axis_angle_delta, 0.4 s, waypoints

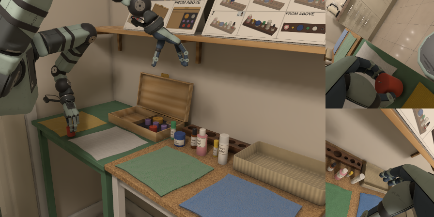R 555 -108 1177, 0 0 -100, 100 0 0, 81, tips 13 -10 103, 18 89 104, 3 90 105, -11 90 102. L 220 283 830, 1 0 -100, -33 95 0, 30, tips 13 -17 104, 20 -61 105, 5 -59 105, -8 -34 54. Base. Camera 280 -1015 1339, 26 91 -32, 96 -27 1

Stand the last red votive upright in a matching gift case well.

right position: 0.0 -0.1 0.0; rotation: 0.76 -0.65 0.02 0.1
left position: 3.3 -0.3 5.5; rotation: -0.02 0.00 1.00 2.8; gripper: 1.5; thumb: 0.0 -1.1 -0.2; index: -0.1 0.6 -0.1; middle: 0.0 0.5 -0.2; ring: 0.0 0.0 -0.2
